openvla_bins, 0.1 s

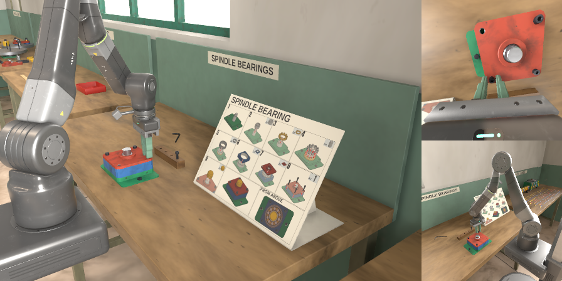R -207 40 1282, 2 93 36, -50 -31 81, 19. Base. Camera 576, -2 -93 -37

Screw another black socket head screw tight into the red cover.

128 128 128 127 121 124 0 128 128 128
